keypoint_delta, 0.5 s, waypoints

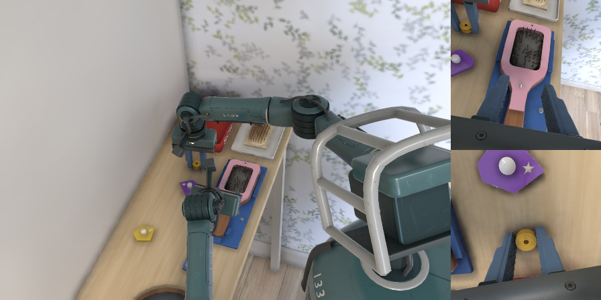R -126 1156 1029, -1 100 -1, -98 -1 18, 26. L -43 1080 858, 23 68 70, 95 1 -32, 42. Base. Camera 1170, -3 73 68, 100 4 0

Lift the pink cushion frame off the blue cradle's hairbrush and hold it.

R525453489508507484449492527 L498549500499499501499499501 B500500500
